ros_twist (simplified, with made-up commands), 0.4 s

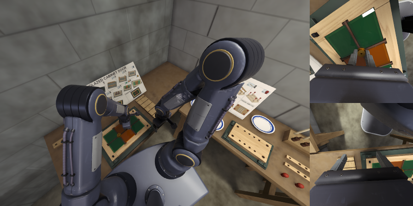R 263 -199 134, 1 0 -100, -29 96 0, 91. L 402 -8 39, 1 1 -100, -97 25 -1, 24. Base. Camera 37 -35 767, 52 -27 -81, -46 -89 0

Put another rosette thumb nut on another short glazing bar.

right_twist: {linear: {x: 0.000, y: 0.000, z: 0.000}, angular: {x: 0.00, y: 0.00, z: 0.00}}
right_gripper: {position: 0.091}
left_twist: {linear: {x: -0.002, y: 0.001, z: 0.000}, angular: {x: 0.01, y: 0.01, z: -2.24}}
left_gripper: {position: 0.016}
cmd_vel: {linear: {x: 0.000, y: 0.000}, angular: {z: 0.000}}
